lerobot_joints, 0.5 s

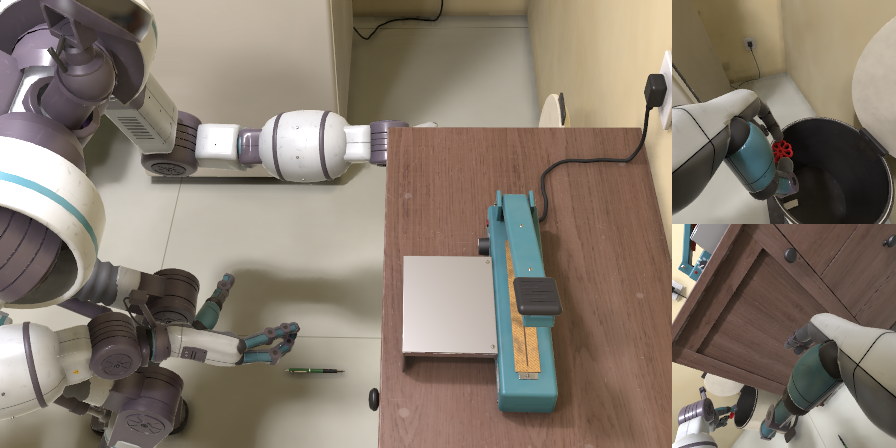R joints -16 11 -20 141 -17 -14 100, 362 -6 600, 52 83 -22, 79 -56 -24, 119, tips 21 -14 152, 30 130 154, 6 130 155. L joints 38 24 -1 101 -16 -79 104, 694 492 422, 42 -1 -91, -1 -100 0, 19, tips 25 -30 133, 26 -83 135, 9 -55 79. Torso joints 220. Camera 616 -901 1879, -8 64 -76, 100 6 -5
{"right_j1.pos": -16.2, "right_j2.pos": 11.0, "right_j3.pos": -20.4, "right_j4.pos": 140.5, "right_j5.pos": -17.4, "right_j6.pos": -13.9, "right_j7.pos": 100.4, "right_grip.pos": 100, "right_thumb_x.pos": 21.3, "right_thumb_y.pos": -13.6, "right_thumb_z.pos": 151.9, "right_index_x.pos": 29.9, "right_index_y.pos": 129.6, "right_index_z.pos": 153.6, "right_middle_x.pos": 5.8, "right_middle_y.pos": 130.2, "right_middle_z.pos": 154.5, "left_j1.pos": 37.7, "left_j2.pos": 23.7, "left_j3.pos": -1.0, "left_j4.pos": 100.7, "left_j5.pos": -15.7, "left_j6.pos": -79.1, "left_j7.pos": 104.2, "left_grip.pos": 16, "left_thumb_x.pos": 25.1, "left_thumb_y.pos": -30.3, "left_thumb_z.pos": 133.4, "left_index_x.pos": 25.9, "left_index_y.pos": -83.3, "left_index_z.pos": 135.4, "left_middle_x.pos": 8.9, "left_middle_y.pos": -55.5, "left_middle_z.pos": 79.5, "t1.pos": 219.7}

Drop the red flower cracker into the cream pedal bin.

{"right_j1.pos": -16.2, "right_j2.pos": 11.1, "right_j3.pos": -20.4, "right_j4.pos": 140.5, "right_j5.pos": -17.3, "right_j6.pos": -13.9, "right_j7.pos": 100.4, "right_grip.pos": 100, "right_thumb_x.pos": 21.2, "right_thumb_y.pos": -13.5, "right_thumb_z.pos": 151.9, "right_index_x.pos": 30.0, "right_index_y.pos": 129.5, "right_index_z.pos": 153.6, "right_middle_x.pos": 5.7, "right_middle_y.pos": 130.2, "right_middle_z.pos": 154.5, "left_j1.pos": 45.0, "left_j2.pos": 21.2, "left_j3.pos": -4.2, "left_j4.pos": 85.6, "left_j5.pos": -18.9, "left_j6.pos": -69.7, "left_j7.pos": 106.9, "left_grip.pos": 3, "left_thumb_x.pos": 25.0, "left_thumb_y.pos": -33.7, "left_thumb_z.pos": 131.5, "left_index_x.pos": 26.6, "left_index_y.pos": -77.9, "left_index_z.pos": 133.1, "left_middle_x.pos": 8.8, "left_middle_y.pos": -55.2, "left_middle_z.pos": 79.1, "t1.pos": 220.0}
